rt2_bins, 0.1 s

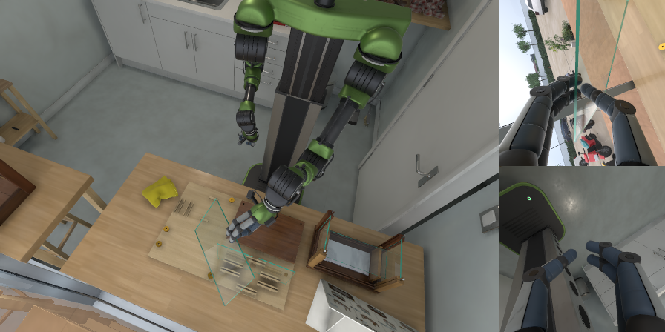R 93 -213 891, -31 -30 -90, -28 -88 39, 13, tips 0 -16 146, 12 14 147, -12 15 146. L 742 -30 1265, 71 -55 -45, -25 39 -89, 0, tips 0 7 144, 12 -8 147, -12 -8 148. Base. Camera 982 57 2038, -53 -14 -83, -34 94 6

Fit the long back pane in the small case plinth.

0 128 128 128 128 128 128 228 128 128 128 128 128 128 128 128 128 129 133 129 124 129 139 255 128 128 128 128 128 128 128 128 128 128 128 128
